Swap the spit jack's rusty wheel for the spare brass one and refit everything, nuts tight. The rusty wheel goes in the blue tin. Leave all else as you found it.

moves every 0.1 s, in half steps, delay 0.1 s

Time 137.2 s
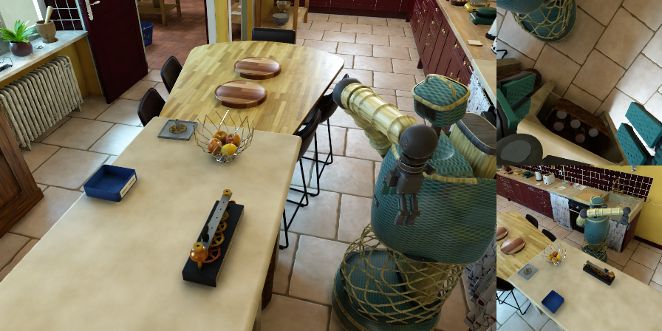C538 R607686439500600500500500400112e594654555

hold
R500496500
R500490500e500490500
R500480500e500480500
R500472500e499470502
R500464500e500464500
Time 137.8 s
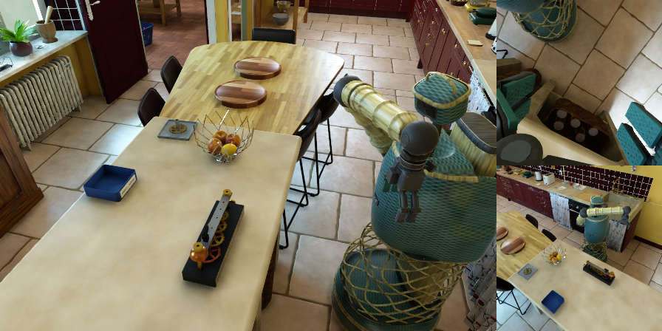C538 R607682439500600500500500400112e595650555

R500456500e500460500
R502448501e503456499
R502452501e503458499
R500460500e500460500
R498462499e500460500
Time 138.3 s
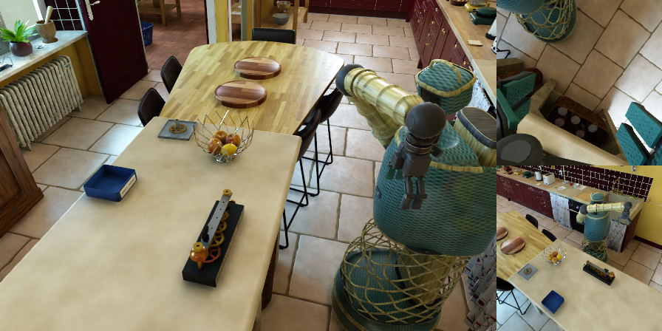C538 R607670439500600500500500400112e595639555

R500460500e500460500
R502462501e500462500
R500460500e500462500
R498460499e500462500
R500462500e500460500
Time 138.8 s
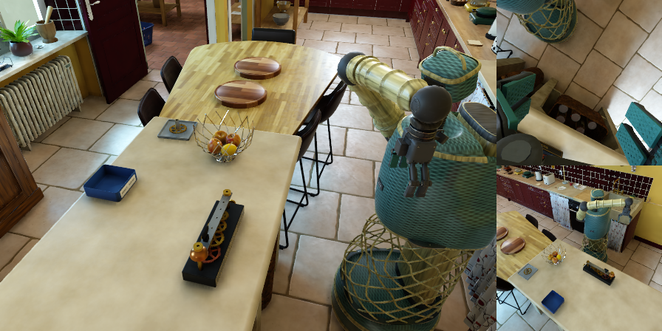C538 R607658439500600500500500400112e595628555

R502462501e500460500
R500460500e500460500
R500460500e500460500
R500462500e498460499
R500460500e497460501
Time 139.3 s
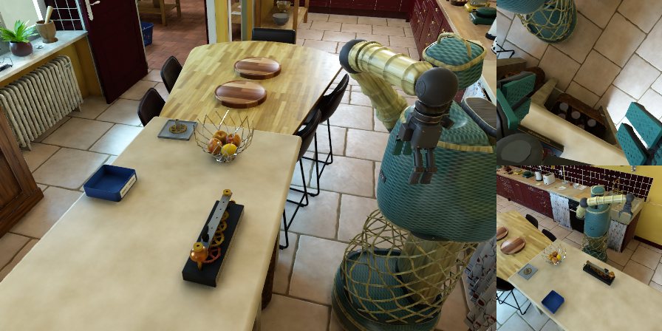C538 R607648439500600500500500400112e595617555

R500456500e500458500
R500458500e500458500
R502458501e500458500
R500458500e500458500
R500460500e500458500
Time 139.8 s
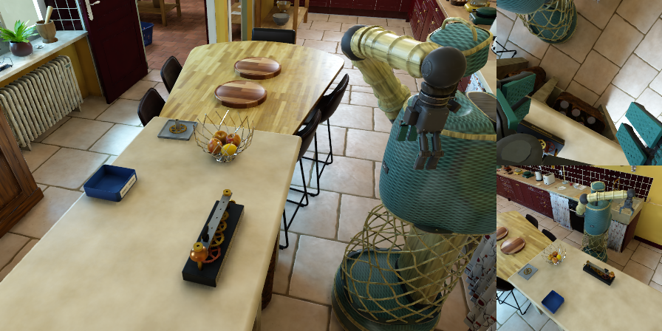C538 R607636439500600500500500400112e595605555

R500460500e500458500
R500462500e499460502
R500468500e497462501
R500478500e496472500
R500490500e497486501
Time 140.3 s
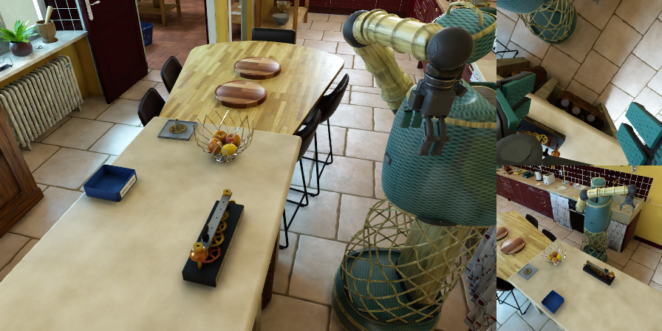C538 R607627439500600500500500400112e594595555

hold
hold
hold
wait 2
B503500503
B512500514
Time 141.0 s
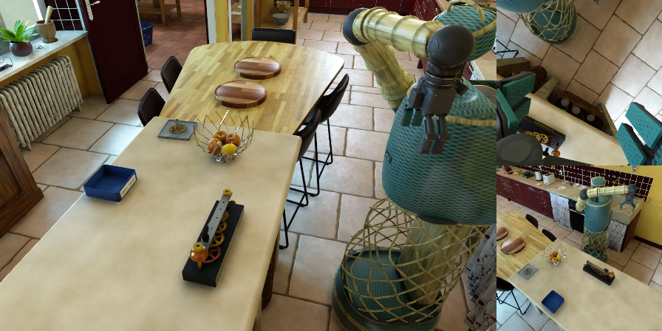C538 R607627438500600500500500400112e594594555

B525501528
R493502497 B537501542
R494502495 B546502551
B554503561
B560504567
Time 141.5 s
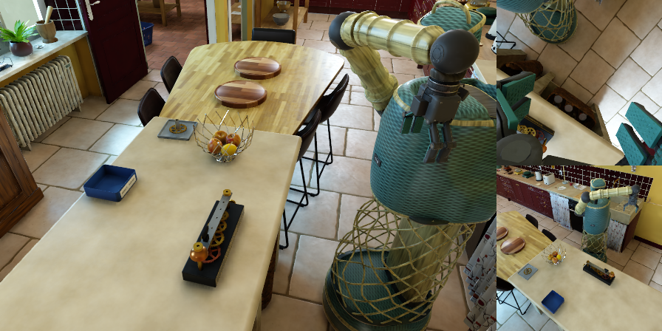C538 R605627426500600500515500401112e572594536

B562504568
B561504566
B557503562
B550503555
B541502546
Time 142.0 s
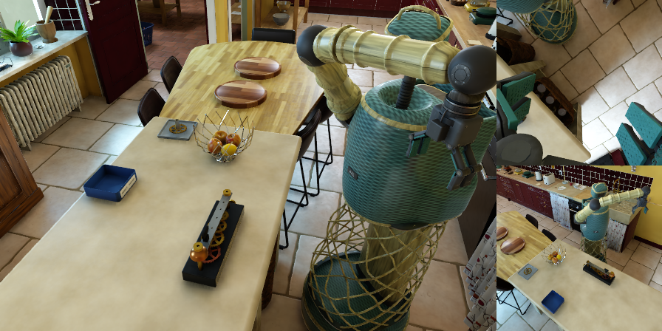C538 R605627403500600501539500408112e546594503

B529501531
R503498503 B516501517
hold
R502498506
hold
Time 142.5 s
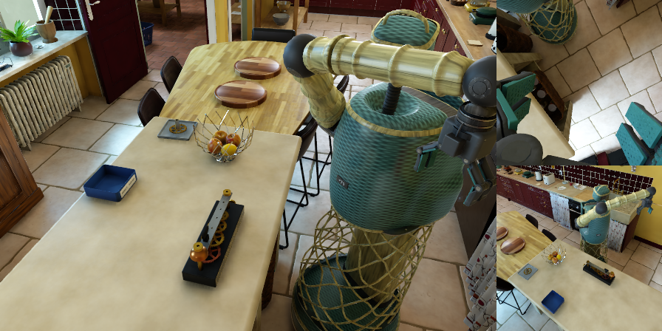C538 R606627396500600501547500412112e540594494

R499500498
R499500498
hold
hold
hold
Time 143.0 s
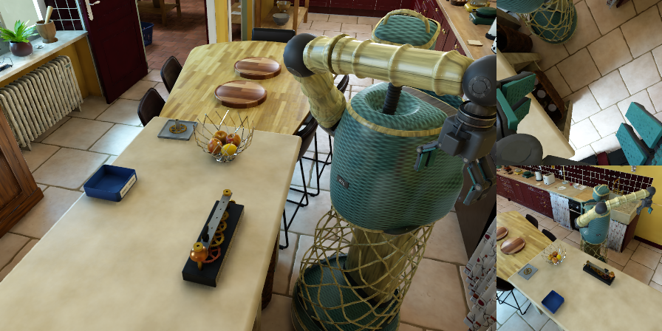C538 R606627396500600500547500412112e540594494

hold
hold
E494502
E474509
E443519
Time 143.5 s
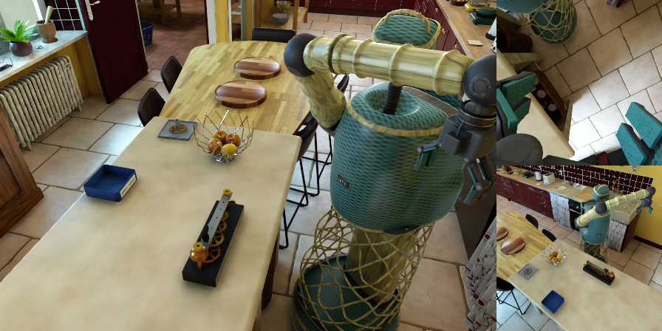C538 R606627396500600500547500412112e540594494

E409529
E382538
E366543
E365544
E377540
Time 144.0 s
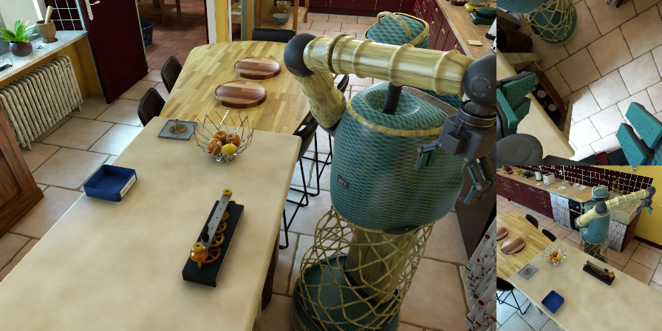C538 R606627396500600500547500412112e540594494

E402532
E436521
hold
hold
hold
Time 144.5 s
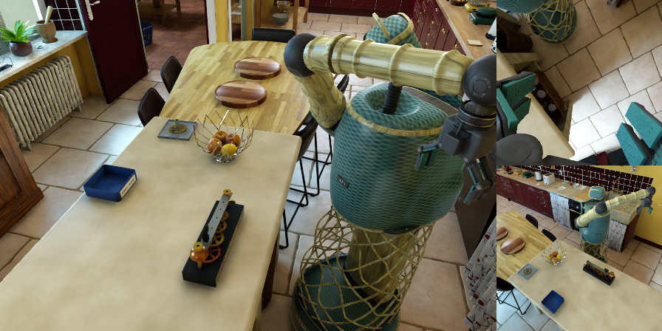C538 R606627396500600500547500412112e540594494

hold
hold
hold
R477510510500512500460
R449524518498524500460
R420534529498536500460
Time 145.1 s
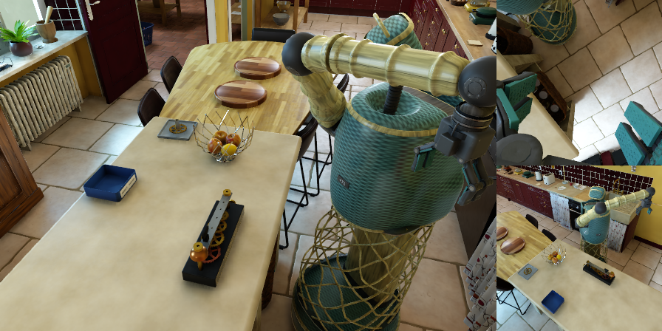C538 R601629398500600500538500408092e536594497

R403540537500546500460
R399544539500550500465
R399546539500550500500e442496571
R395548539500550500500e446496573
R395546539500550500500e450498569
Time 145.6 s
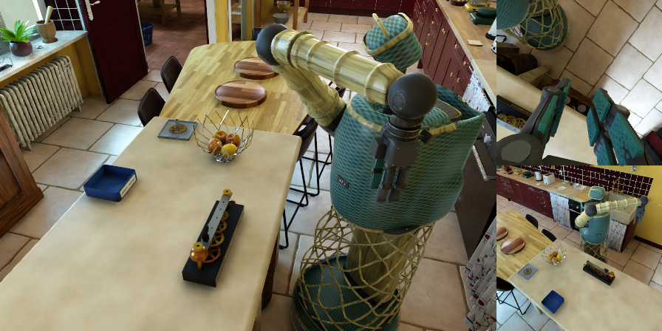C538 R573642409500600499493499400034e519593516

R395548539500552500500e456500566
R397548537502550500500e460502566
R397546539502550500500
R397546539500550500500
R395548539500550500500
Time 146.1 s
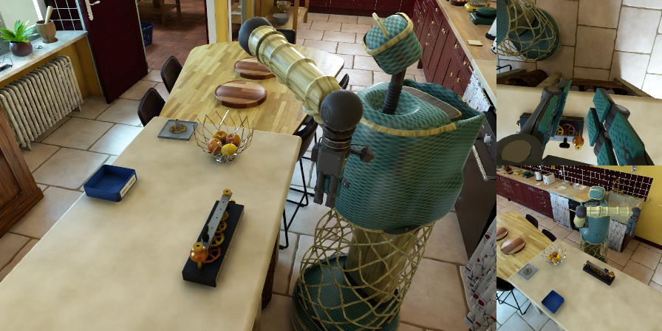C538 R544656420501600500446500416034e507594534

R395546539500550500500
R397546537500550502500
R399546537500552502500
R399546537500550502500e484504548
R395548539500550500500e486506545
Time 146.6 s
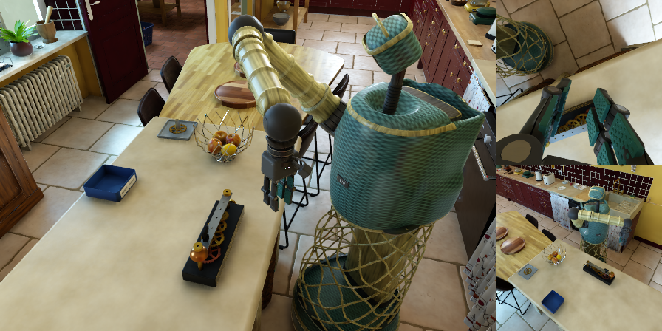C538 R515669430500600500413500451034e500597549

R395548539500550500500e484510542
R395548539500552502500
R397546537500552502500
R399546537500550500500
R401546537500548500500
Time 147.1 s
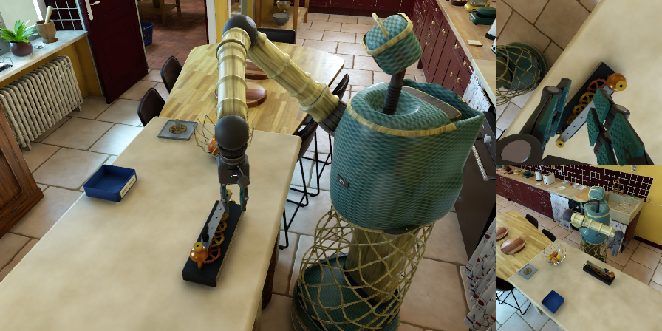C538 R486683441501600499400501499034e494601559

R407542534500544502500
R426532527500536502500
R451522518500524502500
R477510508500512502500
hold
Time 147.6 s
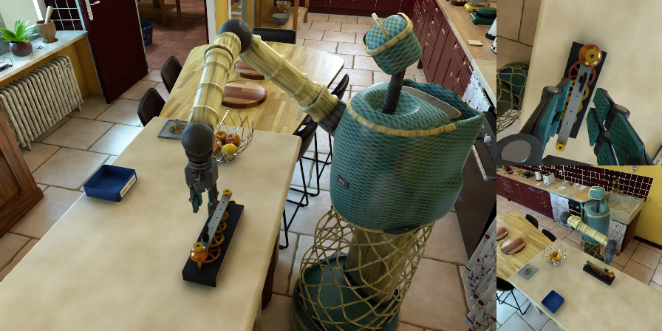C538 R468691448500600499404501527034e491604563

hold
hold
hold
hold
R500526500
R498554500
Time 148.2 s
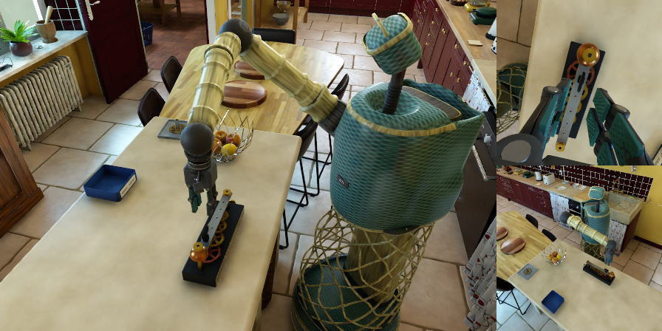C538 R468691448500600499404500527034e491605563

R494576501502498500500
R494584503
R498582502e483524487
R498570502e487520487
R500558502e487518489
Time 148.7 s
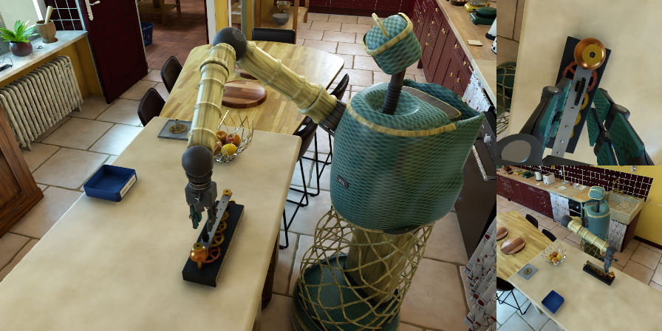C538 R467712449500600500404500526034e486612559

R500544500e489514493
R500522500e496508496
Re498502500
hold
hold
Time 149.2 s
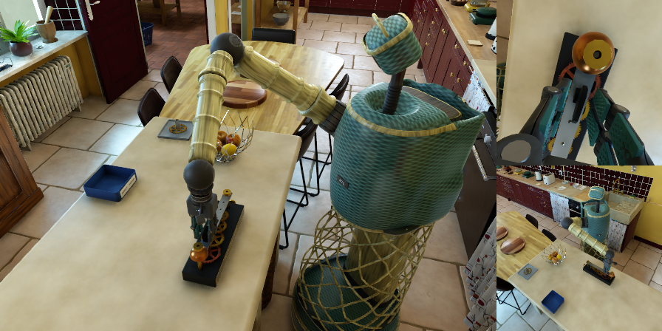C538 R467720449500600500404500526034e484614557

R500502498500500500466
hold
R500498500
hold
hold
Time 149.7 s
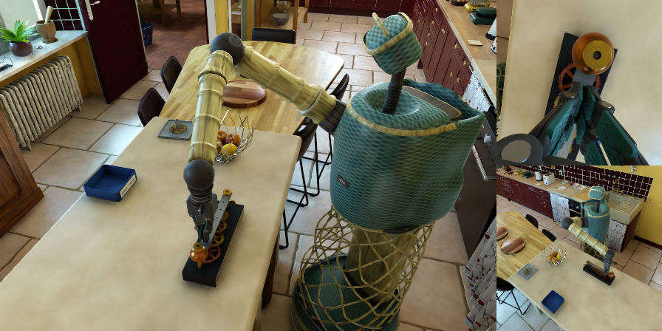C538 R467720449500600500404500526005e484614557

R500500500
R500496500
R500474500
R500448500
R498426500
R490418499
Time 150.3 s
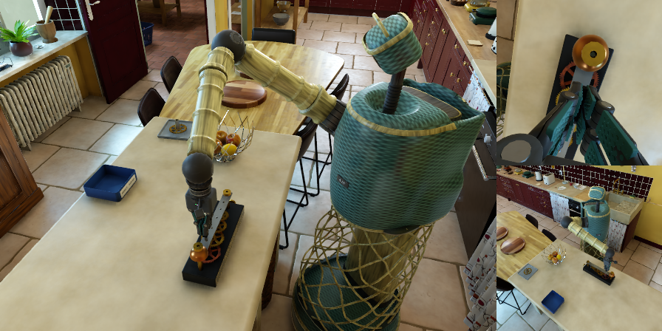C538 R466710449500600500404500526005e486611560

R466442497
R439480495
R429530494
R433566494
R441578495
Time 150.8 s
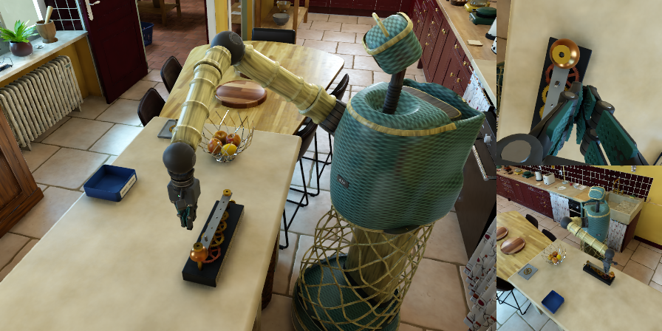C538 R452710448501600501404501526005e483616558

R445582495498500502500e474546478
R451586496e476546478
R461586495e476548478
R472588498e478546480
R480586500e480544482
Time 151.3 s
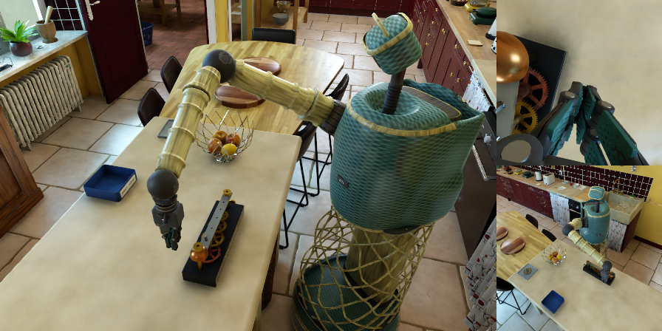C538 R439733447500600500404500526005e476629552

R490578499e484538483
R496568498e487532485
R500548498e491524489
R502530500e495512494
R502512502
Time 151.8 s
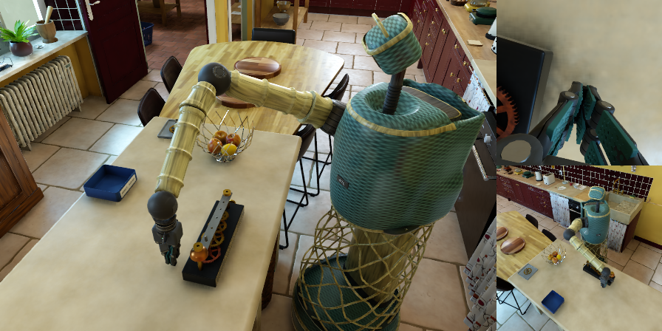C538 R438749447500600500404500526005e473637549

hold
hold
R500500498500500500540
R500500498500500500540
R502500500500500500538
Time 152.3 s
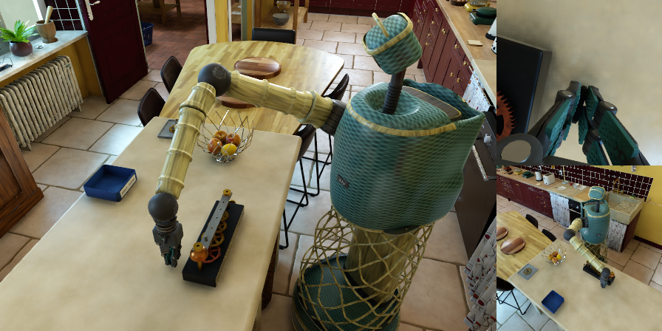C538 R438750447500600500404500526032e473637548

hold
hold
hold
R500486500
R500460500
R502432500500502500500
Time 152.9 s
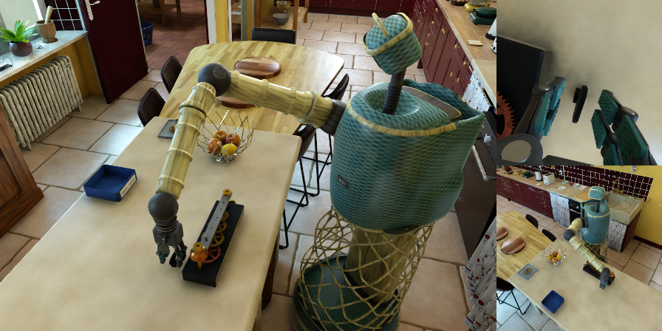C538 R438748447500600500404500526049e473635549

R504412498500506500500
R508402495500518500500
R515398493500538498500
R525408488500560498500e539434491
R533426483502580500500e548430476
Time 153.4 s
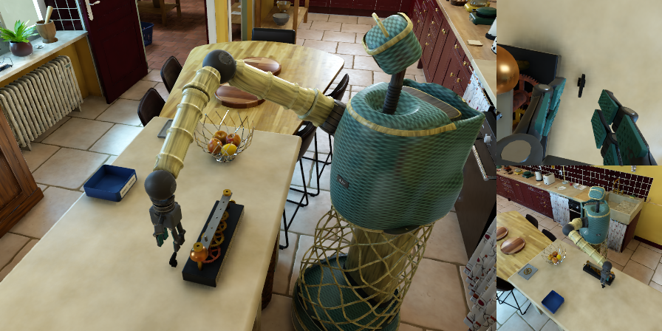C538 R440723446500600499412501547048e481621552

R536446481502592500500e549436468
R536462479500596498500e549440466
R536474481500598498500
R536476481500598500500
R538476481500596500500
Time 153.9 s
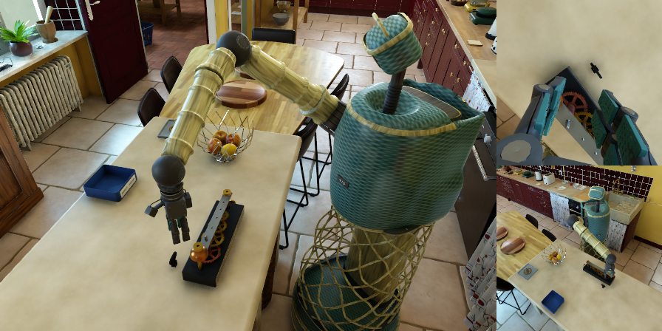C538 R450710441500600500481500598048e495604542

R538474479500596500500
R536476481500596498500e566452452
R534476481500594498500
R533478483502584500500e553468465
R525482488502566500500e521486488
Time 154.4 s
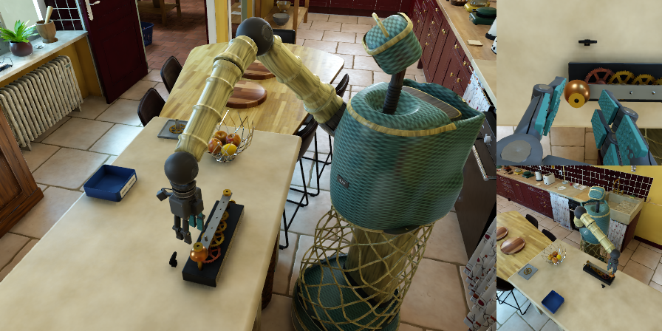C538 R460704435500600500566500575048e511592530

R515490493500542500500e500498504
R506496497498518500500
hold
hold
hold
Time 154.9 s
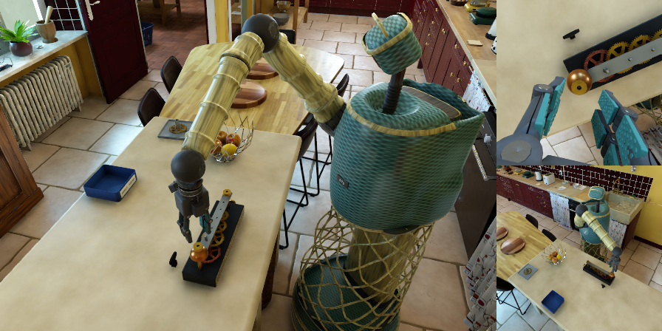C538 R463702434500600499583501555048e512592531

R498520500e478516504
R498540500502500498500e461532509
R500554498e447542513
R500558498500500500500e443548517
R502550500e451544516
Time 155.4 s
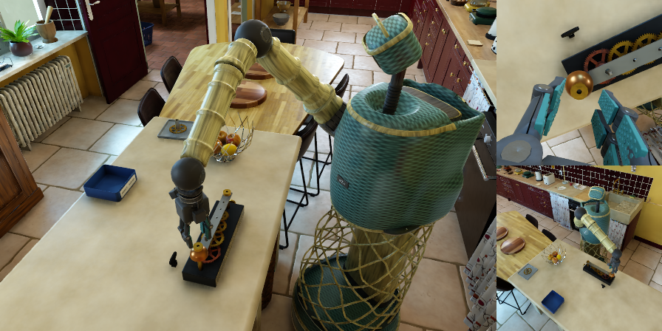C538 R463711433501600500583499555048e501600534

R502536500e471528509
R500518500
R502506500
hold
hold
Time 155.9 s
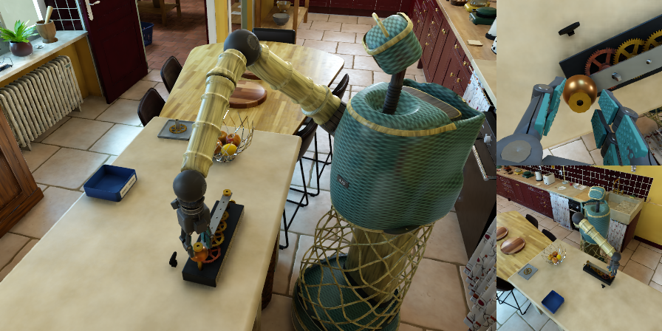C538 R463718433500600500583500555048e497604534

R500500500500492500467
R500500500500478500500
R500498500500444500500
R502498500498412500500
R502498500498396500500
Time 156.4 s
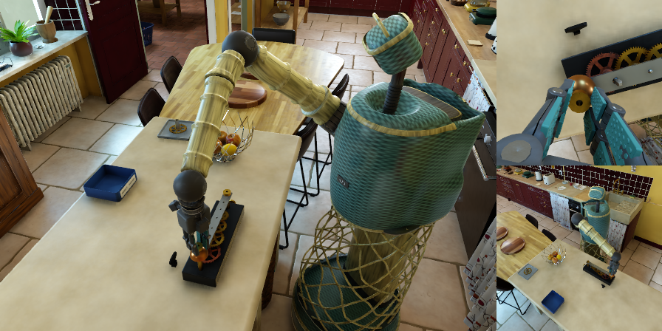C538 R463718434500600500562500578025e492609539

R502498500500392500500
R502498500500392500500
R500498502498394500500
R500498502498392500500
R500498502500394500500
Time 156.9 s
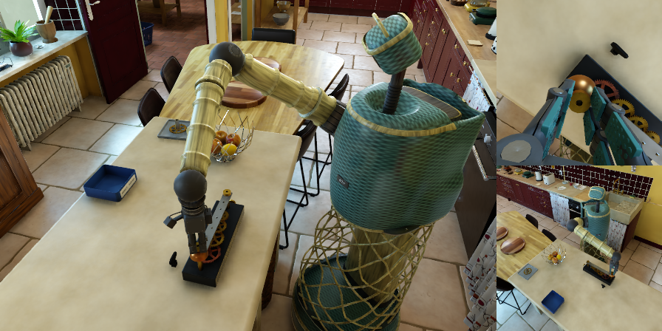C538 R463718434500600500465500594025e481621546

R500498502500394500500
R500498502500394500500e477536516
R500498502500394500500
R498498502500392500500
R498498502500394500500
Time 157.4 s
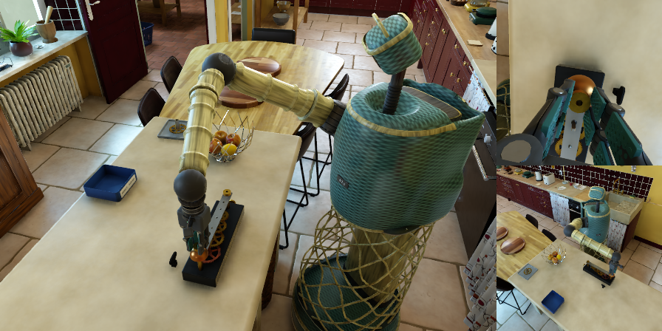C538 R463718434500600500402500519025e475631550

R498498502500398500500
R498498502500398502500
R498498502500398502500
R496498502500398502500
R496498500500398502500
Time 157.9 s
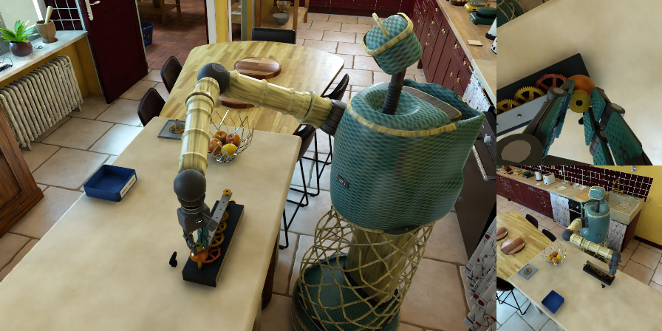C538 R463718434500600500430500429025e471641552

R496498500500398502500
R496498500500400502500
R496498500500398502500
R496498500500396502500
R496498500500398502500
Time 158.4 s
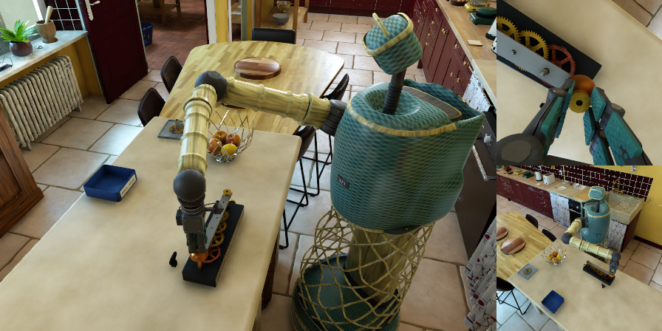C538 R463718434501600500520500402025e468648553

R498498500500398502500
R498498500498398502500
R498498498498398502500
R498498500500414502500
R498498498500454502500
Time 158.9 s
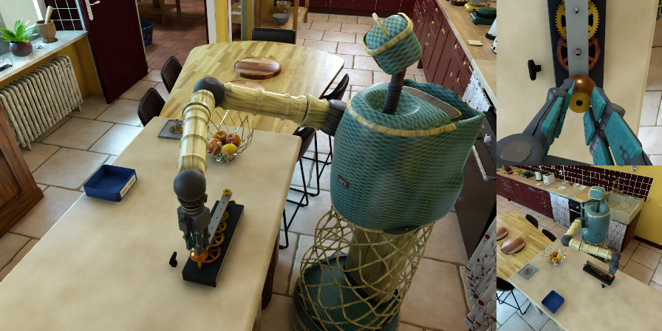C538 R463717434500600500592499460025e466654554

hold
hold
R498498500500544500512
R498498500500588500500
R500498500500604500500
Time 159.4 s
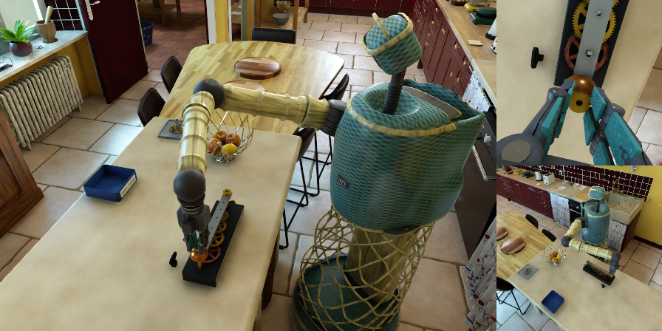C538 R462717434501600500587499451036e466652554

R504500500500606500500
R502500500500604500500
R502500500500602500500
R502500500500604500500
R502498498500604500500
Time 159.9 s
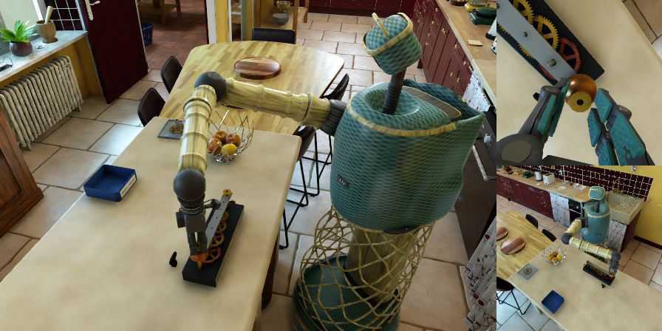C538 R463718434500600500506500400037e469644553

R502498498500604498500
R500500500500602498500e508480499
R500500502500602500500
R500500500500604500500
R502498498500604500500
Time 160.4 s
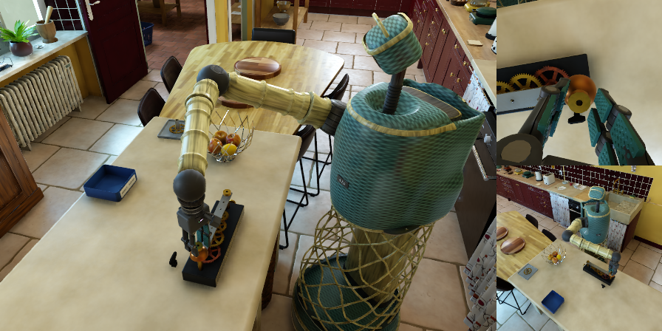C538 R462717434500600500420500440037e472637552

R502498498500604500500
R500498500498602500500
R500500502500602500500
R500500500500604498500
R500500498500606500500
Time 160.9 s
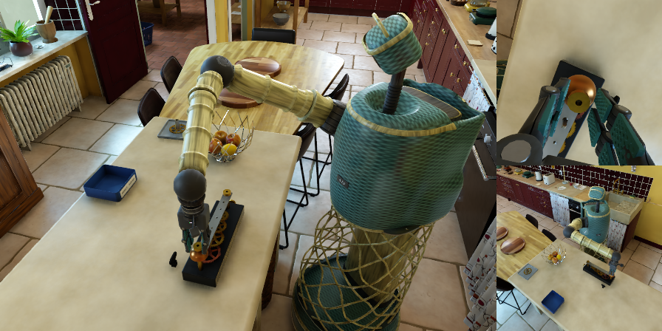C538 R463717434500600500406500534037e477628549

R502498498500608500500
R502498500500608500500
R502500500500608500500
R500500500500608500500
R500500500500608500500
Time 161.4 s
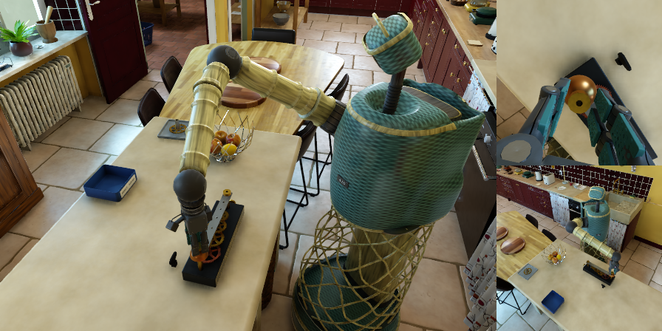C538 R463718434500600500481500598037e484617544

R502498500500610500500e540454472
R502498500500608500500
R502498500500608500500
R500500500500594500500
R500500500500552500500
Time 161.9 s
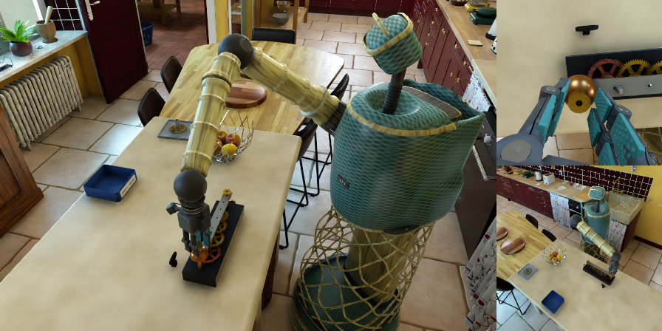C538 R463717434500600500574500567037e495606536

R500500500500516500500
hold
hold
R502498500500492500478
R502498500500478500500
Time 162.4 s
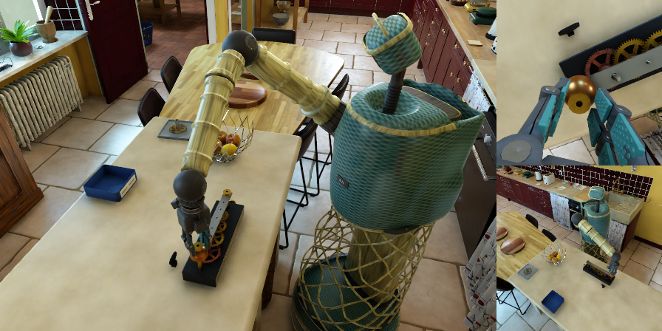C538 R463717434500600500583500556037e496605536

R500500500500444500500
R500500500500410500500e466532525
R500500500500396500500
R500500500500394500500
R500500500500392500500
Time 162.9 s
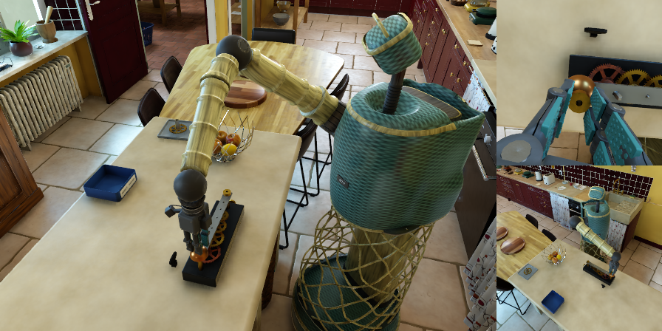C538 R463717434500600500527500596025e487614542

R500500500500392500500
R500500500500392500500
R500500500500392500500
R500500500500394500500
R500500500500394500500
